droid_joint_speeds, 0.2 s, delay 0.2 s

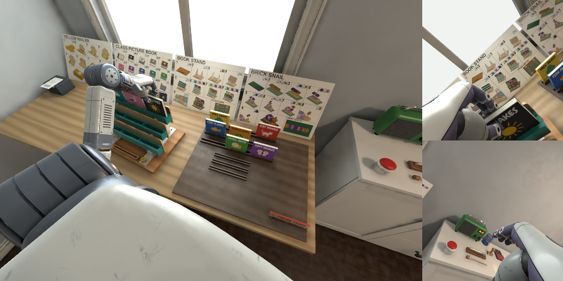R joints -29 64 31 130 36 -42 38, 501 -405 380, 53 0 -85, 85 0 53, 96, tips 15 -12 123, 21 106 124, 4 106 125, -13 107 122, -28 104 102. L joints -3 35 48 108 48 -83 -18, 427 586 293, 17 5 -98, -97 -14 -18, 7, tips 16 -35 124, 24 -57 125, 7 -57 126, -10 -42 56, -22 -41 51. Torso joints 809. Base. Head 37 52. Camera 110 45 753, 49 36 -79, 60 -80 0

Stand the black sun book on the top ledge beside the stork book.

[0.01, 0.00, -0.01, 0.00, -0.01, 0.00, 0.01, 0.00, 0.000, 0.000, 0.000, 0.000, 0.000, 0.000, 0.000, 0.000, 0.000, 0.000, 0.000, 0.000, 0.000, 0.000, 0.000, 0.00, 0.01, -0.01, -0.04, 0.01, -0.01, 0.00, 1.00, 0.000, 0.000, 0.000, 0.000, 0.000, 0.000, 0.000, 0.000, 0.000, 0.000, 0.000, 0.000, 0.000, 0.000, 0.000, 0.000, 0.000, 0.000, 0.00, 0.00, 0.00]
